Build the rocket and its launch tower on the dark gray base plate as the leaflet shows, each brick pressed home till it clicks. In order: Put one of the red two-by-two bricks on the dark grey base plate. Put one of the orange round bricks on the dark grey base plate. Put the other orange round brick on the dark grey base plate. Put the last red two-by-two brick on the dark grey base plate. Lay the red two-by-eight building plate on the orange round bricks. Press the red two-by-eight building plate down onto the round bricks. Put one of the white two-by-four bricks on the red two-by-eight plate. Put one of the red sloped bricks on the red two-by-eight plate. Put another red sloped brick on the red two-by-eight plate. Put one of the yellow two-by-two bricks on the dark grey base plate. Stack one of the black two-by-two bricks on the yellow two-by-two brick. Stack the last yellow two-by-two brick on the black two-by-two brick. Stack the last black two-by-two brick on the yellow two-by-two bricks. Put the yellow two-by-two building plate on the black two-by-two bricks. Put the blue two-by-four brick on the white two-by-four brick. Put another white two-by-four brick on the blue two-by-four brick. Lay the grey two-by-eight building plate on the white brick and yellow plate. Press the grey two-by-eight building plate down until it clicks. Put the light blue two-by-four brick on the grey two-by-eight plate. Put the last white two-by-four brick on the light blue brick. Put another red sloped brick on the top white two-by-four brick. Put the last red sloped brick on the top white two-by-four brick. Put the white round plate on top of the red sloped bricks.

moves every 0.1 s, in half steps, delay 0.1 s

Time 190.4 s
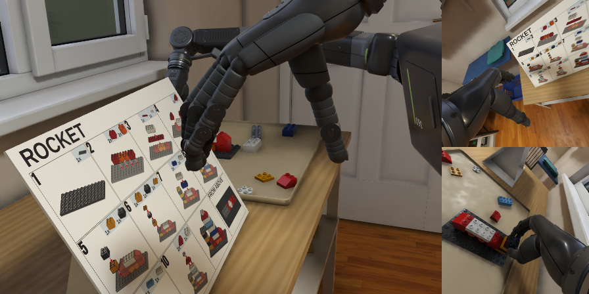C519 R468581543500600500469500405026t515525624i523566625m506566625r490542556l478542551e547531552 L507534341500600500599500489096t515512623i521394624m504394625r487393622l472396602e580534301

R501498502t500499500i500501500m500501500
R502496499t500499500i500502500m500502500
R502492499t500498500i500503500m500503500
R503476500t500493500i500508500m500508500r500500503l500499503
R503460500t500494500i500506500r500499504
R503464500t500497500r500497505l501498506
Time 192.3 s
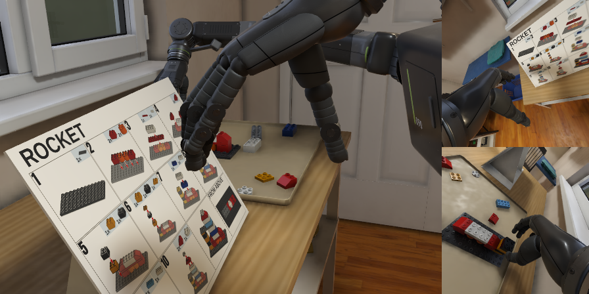C519 R468576543500600500469500405047t515514625i523582626m505569622r490541566l478539559e547529551 L507534341500600500599500489096t515512623i521394624m504394625r487393622l472396602e580534301

Rt500478498i494517498m501480457
Ri495511497m501491475
Rm501497491
Ri499503499m500500496
Rt500499500m500501496
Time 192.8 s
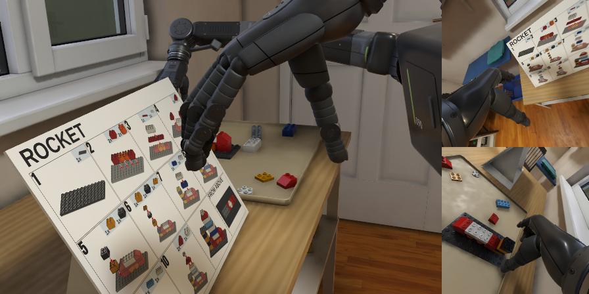C519 R468576543500600500469500405070t515489623i515605624m506542578r490541566l478539559e547529551 L507534341500600500599500489096t515512623i521394624m504394625r487393622l472396602e580534301

R509492492500502500500t500509501i500494502
R520484480500506500500t500511501i500489501
R539484462500510500500t500514501i500488501e557480546
R556498445500516500500i500489496e576482556
R568514432500520500500i500488489e585488557
